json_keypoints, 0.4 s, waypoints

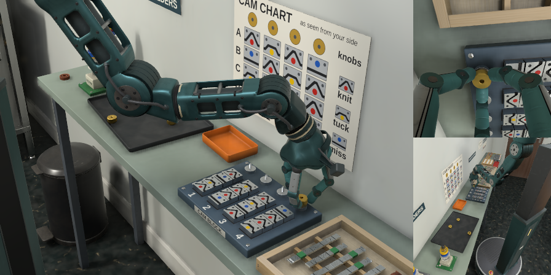R 583 -39 49, 0 1 -100, -100 -7 0, 20, tips 0 -19 152, 16 9 151, -16 9 152. Base. Camera 462 -976 729, -7 86 -50, 100 7 -1
{"arm": {"points": [583.2, -40.4, 168.6, 602.8, -37.8, 48.6, 563.1, -40.8, 48.6], "thumb": [0.0, -18.7, 151.8], "index": [15.5, 9.0, 151.2], "middle": [-15.6, 9.0, 151.6]}, "base": [0.0, 0.0, 0.000]}

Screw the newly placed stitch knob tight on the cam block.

{"arm": {"points": [578.6, -38.5, 172.4, 600.4, -26.4, 52.9, 563.7, -52.2, 52.0], "thumb": [0.0, -22.1, 151.4], "index": [17.7, 10.7, 151.2], "middle": [-18.0, 10.5, 151.5]}}
